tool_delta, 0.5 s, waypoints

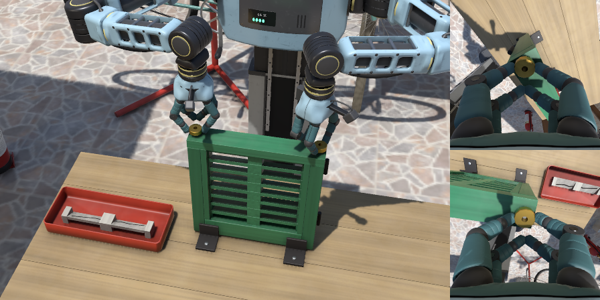R -78 885 1007, 0 100 1, -100 0 4, 23, tips 18 -20 131, 19 20 131, -19 6 127, -19 -6 127. L 174 885 943, 0 100 1, -67 0 -74, 24, tips 19 19 131, 19 -20 131, -19 -6 126, -19 6 127. Base. Camera 1987, -1 69 72, 100 2 0

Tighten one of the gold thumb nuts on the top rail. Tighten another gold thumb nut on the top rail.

R513482500501500648485t500515494i500475489m500490495r500509495 L514482500500500647486t500485494i500523490m500508496r500492496 B500500500
